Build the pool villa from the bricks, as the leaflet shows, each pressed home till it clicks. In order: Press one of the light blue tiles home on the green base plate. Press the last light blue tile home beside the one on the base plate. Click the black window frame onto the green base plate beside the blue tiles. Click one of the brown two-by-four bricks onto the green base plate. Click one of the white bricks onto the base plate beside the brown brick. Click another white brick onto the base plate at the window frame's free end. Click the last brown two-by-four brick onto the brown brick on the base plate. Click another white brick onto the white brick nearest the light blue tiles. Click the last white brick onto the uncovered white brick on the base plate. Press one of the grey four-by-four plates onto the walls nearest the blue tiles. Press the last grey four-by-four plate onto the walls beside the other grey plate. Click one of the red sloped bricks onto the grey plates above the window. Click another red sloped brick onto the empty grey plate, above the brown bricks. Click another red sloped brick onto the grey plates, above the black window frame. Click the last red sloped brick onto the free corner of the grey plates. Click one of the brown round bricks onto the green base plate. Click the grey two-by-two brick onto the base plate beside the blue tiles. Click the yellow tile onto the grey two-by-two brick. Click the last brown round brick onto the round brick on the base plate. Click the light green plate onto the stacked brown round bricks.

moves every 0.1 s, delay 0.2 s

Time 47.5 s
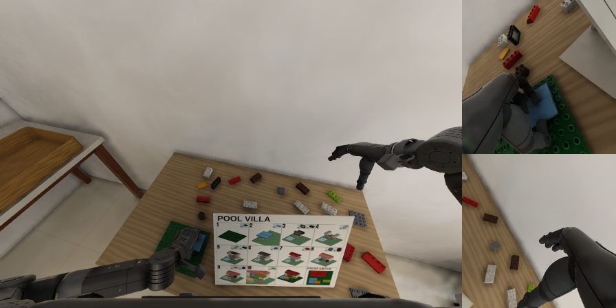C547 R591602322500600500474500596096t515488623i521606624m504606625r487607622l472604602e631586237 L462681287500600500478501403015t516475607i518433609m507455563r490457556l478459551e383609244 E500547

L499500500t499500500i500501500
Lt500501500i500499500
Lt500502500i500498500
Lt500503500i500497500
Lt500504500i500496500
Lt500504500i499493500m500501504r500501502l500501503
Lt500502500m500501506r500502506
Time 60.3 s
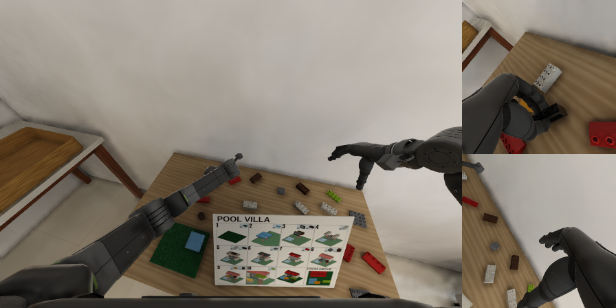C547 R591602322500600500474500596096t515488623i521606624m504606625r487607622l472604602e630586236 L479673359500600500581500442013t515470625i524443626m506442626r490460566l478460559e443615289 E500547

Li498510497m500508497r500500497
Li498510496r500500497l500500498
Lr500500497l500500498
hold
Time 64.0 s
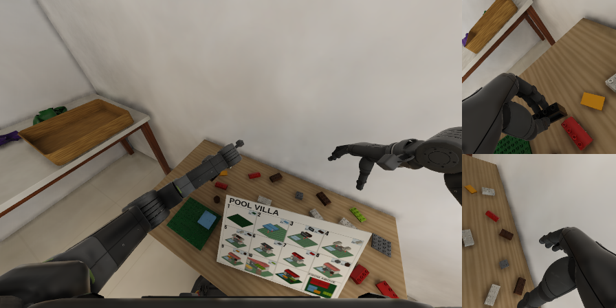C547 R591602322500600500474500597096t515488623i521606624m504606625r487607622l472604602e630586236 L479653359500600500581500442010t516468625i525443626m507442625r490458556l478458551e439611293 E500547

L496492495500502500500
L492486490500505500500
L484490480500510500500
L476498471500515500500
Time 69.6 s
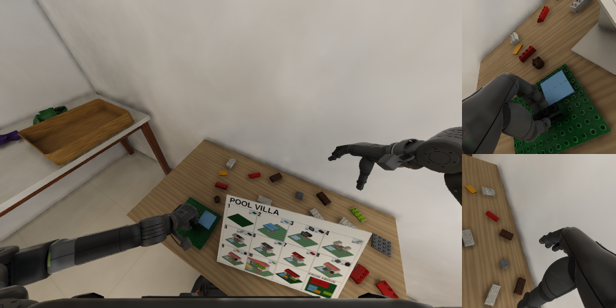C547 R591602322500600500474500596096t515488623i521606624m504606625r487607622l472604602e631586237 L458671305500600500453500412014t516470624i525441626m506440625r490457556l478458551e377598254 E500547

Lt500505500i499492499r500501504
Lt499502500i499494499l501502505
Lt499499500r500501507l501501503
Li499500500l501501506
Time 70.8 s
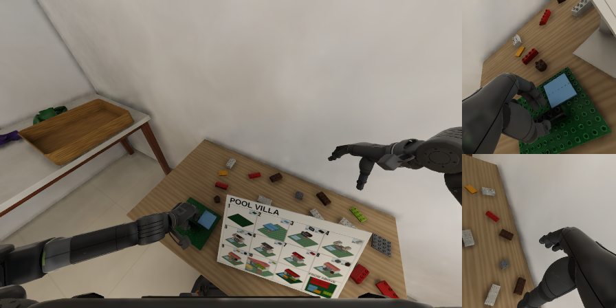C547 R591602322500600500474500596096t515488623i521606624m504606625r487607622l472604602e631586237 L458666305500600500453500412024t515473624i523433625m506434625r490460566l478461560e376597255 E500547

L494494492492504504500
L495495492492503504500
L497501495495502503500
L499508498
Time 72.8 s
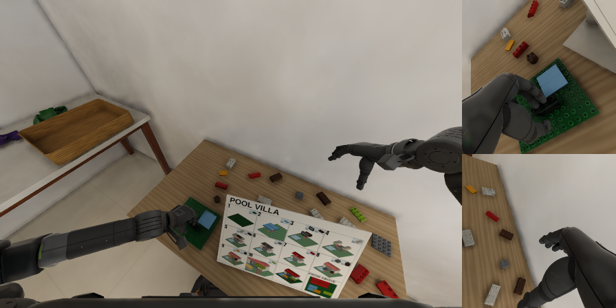C547 R591602322500600500474500597096t515488623i521606624m504606625r487607622l472604602e631586237 L456666301495599491449490415031t515473624i526426627m507428627r490460566l478461560e375594256 E500547

L499484499i498510498m500506498
hold
Lm500502499
hold
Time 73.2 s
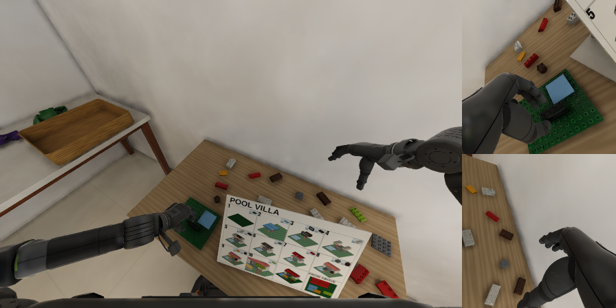C547 R591602322500600500474500596096t515488623i521606624m504606625r487607622l472604602e631586237 L456658301500600500448500414026t515473624i524431626m507432626r490460566l478461560e372590252 E500547

Li500501500
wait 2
Ri501500500r500492501l500499501
Ri502500500m501500500r500462496l502480507
Rm502500500r502437471l505448499
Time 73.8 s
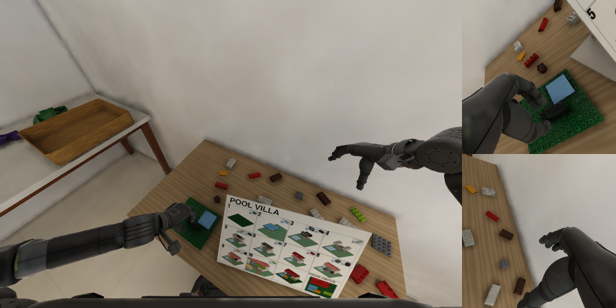C547 R591602322500600500474500596096t515488623i521606624m504606625r487607622l472604602e631586237 L456658301500600500448500414025t515473624i524434625m506433625r490460566l478461560e372590252 E500547

Ri502500500m502500500r502446450l507437471
Rr502473451l505458452
Rr501495472
Rl500500484
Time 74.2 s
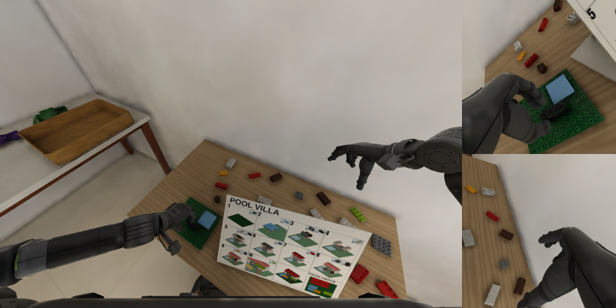C547 R591602322500600500474500597096t515488623i523606624m506606625r489545595l477553601e631586237 L456658301500600500448500414025t515473624i524434625m506433625r490460566l478461560e372590252 E500547

Rl501500498
R502506502t500505501i500492501m500494500r500500499l501500497 L498494501t500506500i500494500m500495500
R506516505500499500500t500511501m500489500r500500499 L496484502500499500500t500511500i500489500m500489500
R510529508t500508501i500493501m500489500 L487473506501498500500t500512500i500488500m500488500
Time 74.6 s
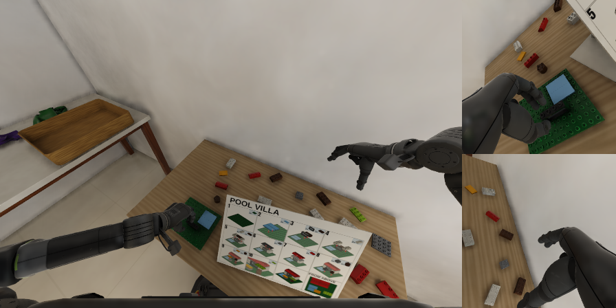C547 R591602322500600500474500596096t515488623i524605624m506606625r490540567l479538563e631586237 L456658301500600500448500414025t515473624i524434625m506433625r490460566l478461560e372590252 E500547

R515541512500498500500t500506500i500496500m500495500 L476466512500496500500
R517548513500498500500t500504501 L466462516500495500500
R518550514500498500500t500511501i500494500m500496500r500501498l500501498 L462462517500494500500
R518549514500498500500t500502500i499500500m500499500r500501500l500501500 L461462518500493499500
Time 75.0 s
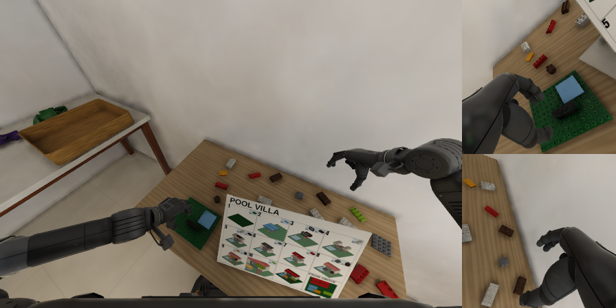C547 R596613325500600500472500596084t515497624i524596626m506595625r490540566l479539560e629592234 L451649303500600500451500413048t515485625i524422625m507421625r490460566l478461560e368582251 E500547

R518549513501498499500t500506500i500498500m500496500r500500499l500500499 L461463518500494499500
R518549513501498499500t500495499i500502500m500501500r500500501l500500501 L461463519500494500500
R518550513501498500500 L461462519500494500500
R518548514500498500500l500500501 L462462518500494500500
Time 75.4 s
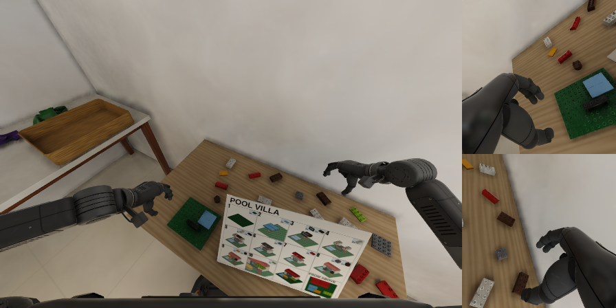C547 R603634331500600500469500595075t515503625i523593626m506593625r490541566l479540559e625598233 L435633310501600501459501409050t515486624i524421625m507420625r490460566l478461560e363564243 E500547

R517549514500498500500 L461462518500493500500
R515543512501498499500 L464466517500494500500
R511537509501498499500 L468470515499495500500
R508527506 L475476511499496500500
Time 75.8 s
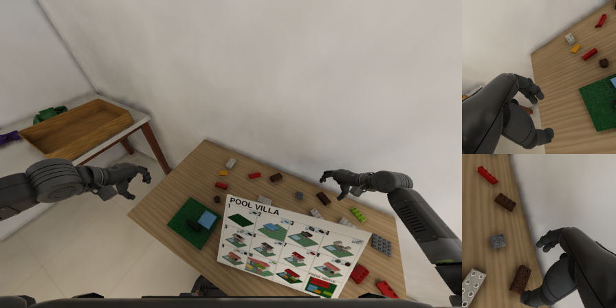C547 R611655336499600499466500594079t515500624i524594626m506594625r490540566l478539560e620605238 L419617318500600501467501405050t515486624i524421625m507420625r490460566l478461560e362552235 E500547

R504520503 L481482508500497500500
R502512501 L488489505500498500500
L495494503
hold
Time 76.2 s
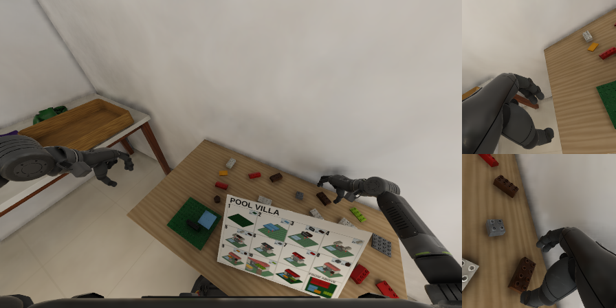C547 R615668339500600500464500593079t515500624i524594626m506594625r490540566l478539560e616609241 L408607323501600501473501404050t515486624i524421625m507420625r490460566l478461560e362549232 E500547

hold
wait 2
R500499501
R500498502
R500496502 L501501500
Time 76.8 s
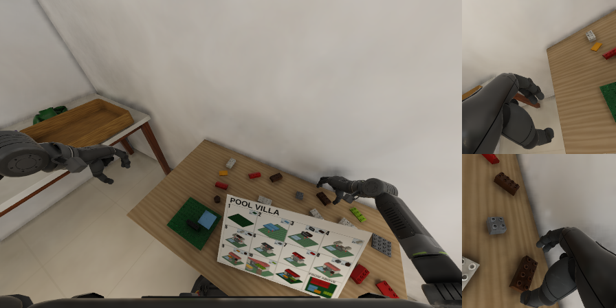C547 R615669339500600500464500593079t515500624i524594626m506594625r490540566l478539560e616610242 L406605323500600500474501403050t515486624i524421625m507420625r490460566l478461560e362549232 E500547

R501496502
hold
hold
hold
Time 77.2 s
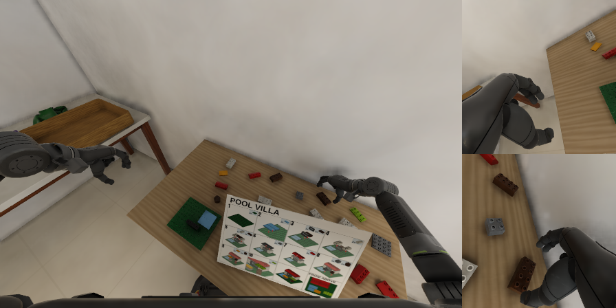C547 R615668339500600500464500593079t515500624i524594626m506594625r490540566l478539560e616610242 L407606323500600500474500403050t515486624i524421625m507420625r490460566l478461560e362549232 E500547

R500511498
R500521496
R500524496
R500519499500501500500
R500514500
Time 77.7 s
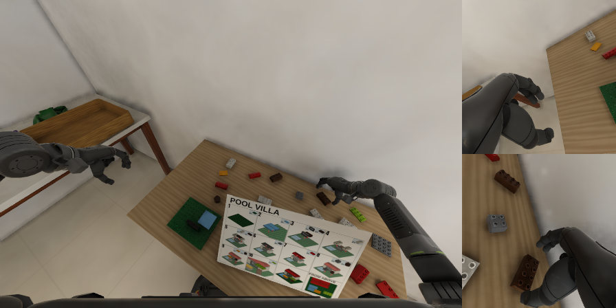C547 R615673339500600500464500593079t515500624i524594626m506594625r490540566l478539560e615611242 L407606323500600500474500403050t515486624i524421625m507420625r490460566l478461560e362549232 E500547

R500509500
R500504501
hold
hold
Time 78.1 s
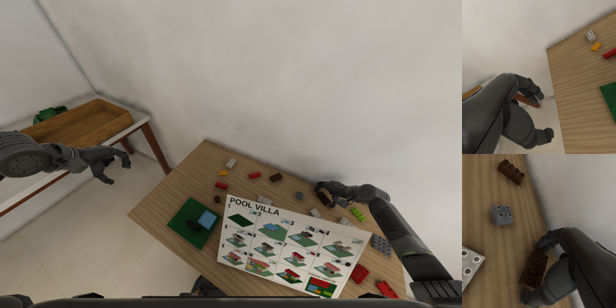C547 R615679338500600500465500594079t515500624i524594626m506594625r490540566l478539560e612613243 L407605323500600500474500403050t515486624i524421625m507420625r490460566l478461560e362549232 E500547

hold
Rt500506500i500496500m500495500
hold
R500500500t500506500i500496500m500495500
Rt500506500i500496500m500495500
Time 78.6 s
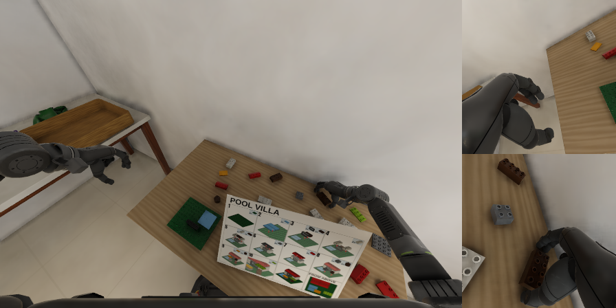C547 R615679338500600500465500594075t515502624i524592626m506592625r490540566l478539560e612613243 L407605323500600500474501403050t515486624i524421625m507420625r490460566l478461560e362549232 E500547

Rt500505500i500496500m500495500
Rt500505500i500496500m500495500
Rt500505500i500496500m500495500
Rt499500500i500496500m501500500
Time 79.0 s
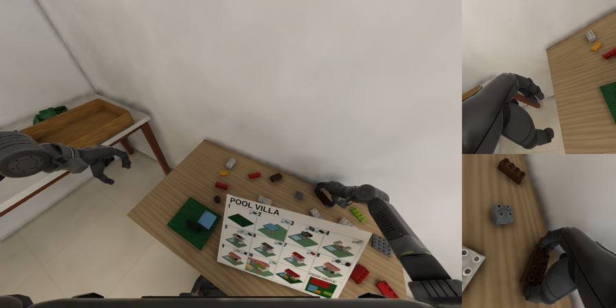C547 R615679338500600500465500594063t515509624i524587626m506586625r490540566l478539560e612613243 L407605323500600500474500403050t515486624i524421625m507420625r490460566l478461560e362549232 E500547

Ri500496500
Rt500506500i500499500m500497500
Rt501515499i500496500m500493499r500500497l501500498
Rt502522498i499493500m499490499
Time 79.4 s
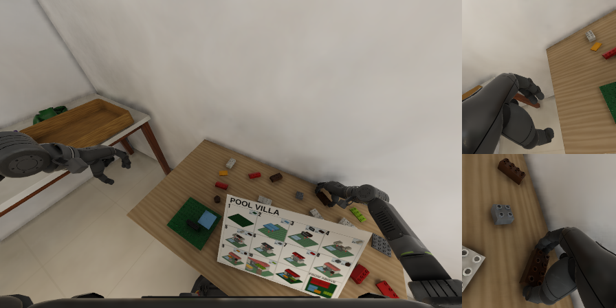C547 R615679338500600500465500594062t515508624i524584626m507585625r490540566l478539560e612613243 L407605323500600500474501403050t515486624i524421625m507420625r490460566l478461560e362549232 E500547

Rt502522497i499491499m500490498r500500497l501500497
Ri499489499m500488498r500500497l501500497
Rr500500497
Rr500500497l500500498
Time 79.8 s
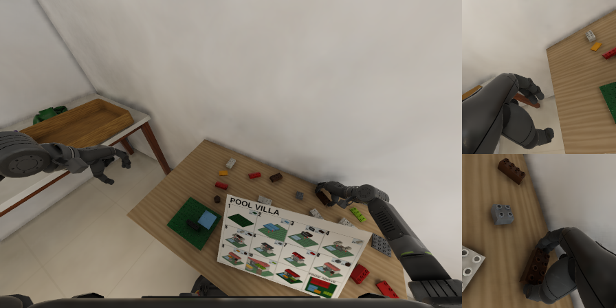C547 R615679338500600500465500594058t515511624i523585625m506585625r490540563l479539557e612613243 L407605323500600500474501403050t515486624i524421625m507420625r490460566l478461560e362549232 E500547

Rr500500497l500500498
R500495500
R500488500r500501497l500501498
R501480500
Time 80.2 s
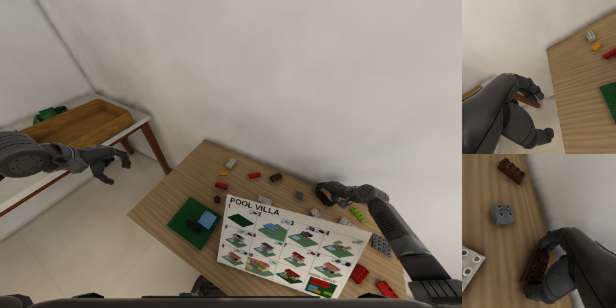C547 R615679338500600500465500594058t515511624i524584625m507584625r490540560l479540554e612613243 L407605323500600500474501403050t515486624i524421625m507420625r490460566l478461560e362549232 E500547

R500472500
R500468500r499501499l500501498
R500466500
R500466500
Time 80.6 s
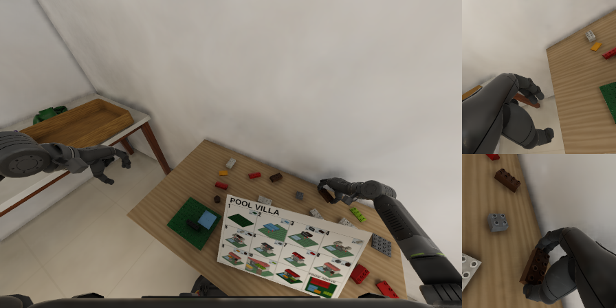C547 R615670338500600501465500594058t515511624i524584625m507584625r490541557l479540552e615611241 L407605323500600500474500403050t515486624i524421625m507420625r490460566l478461560e362549232 E500547

R500467501r500501499
R500467501
R500467500
R500467500
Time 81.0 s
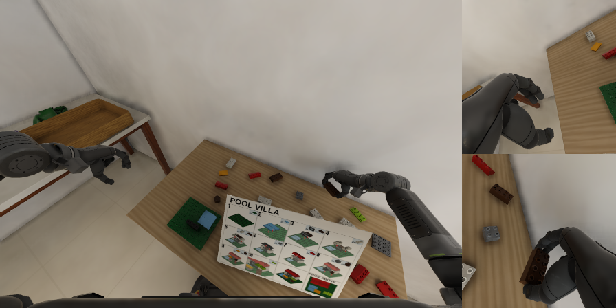C547 R615656338500600500465500594058t515511624i524584625m507584625r490542556l478541551e620605240 L407605323500600500474500403050t515486624i524421625m507420625r490460566l478461560e362549232 E500547

R501466500
R501465501
R500466501
R500467501e506490503
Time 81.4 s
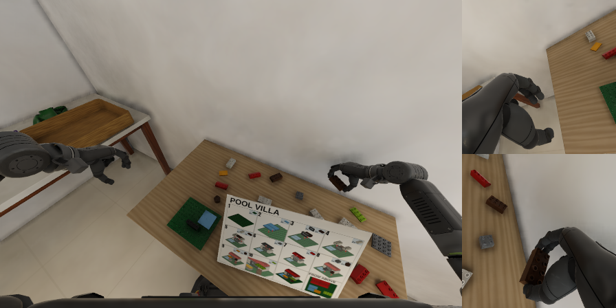C547 R615642338500600500465500594058t515511624i524584625m507584625r490542556l478541551e624600239 L407605323500600500474500403050t515486624i524421625m507420625r490460566l478461560e362549232 E500547

R500466500
R499466500
R500466500
R500467500
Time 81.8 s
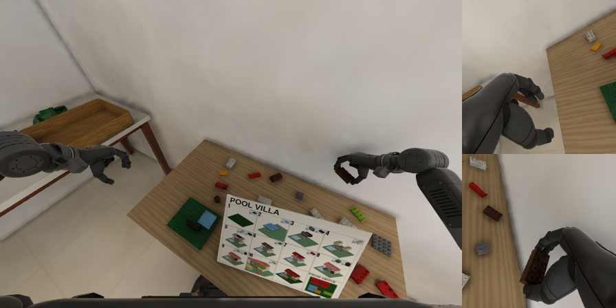C547 R615628338500600500465500594058t515511624i524584625m507584625r490542556l478541551e627595240 L407605323500600500474500403050t515486624i524421625m507420625r490460566l478461560e362549232 E500547

R500466501
R500469501
R500473500
R500478500
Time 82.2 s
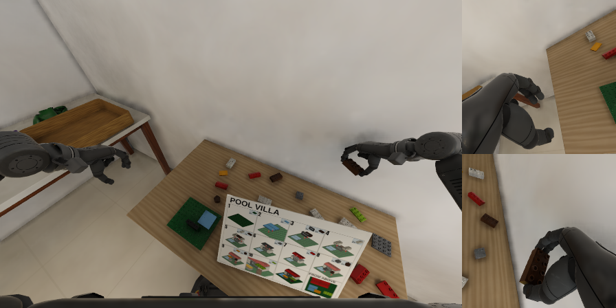C547 R615614338500600500465500594058t515511624i524584625m507584625r490542556l478541551e629589242 L407605323500600500474501403050t515486624i524421625m507420625r490460566l478461560e362549232 E500547

R500483501
R500490501
hold
R500499500
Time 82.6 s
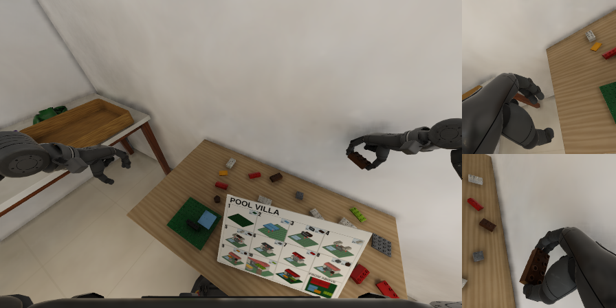C547 R615606338500600500465500594058t515511624i524584625m507584625r490542556l478541551e631584244 L407605323500600500474501403050t515486624i524421625m507420625r490460566l478461560e362549232 E500547

hold
hold
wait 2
B496506500
B489517500
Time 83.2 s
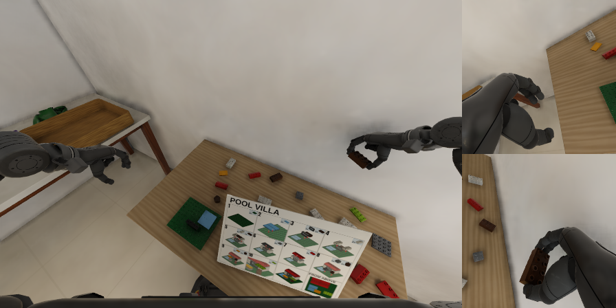C547 R615605338500600500465500594058t515511624i524584625m507584625r490542556l478541551e631584244 L407605323500600500474500403050t515486624i524421625m507420625r490460566l478461560e362549232 E500547

B481530500
L493500496 B475541501
B470548501
B467553501
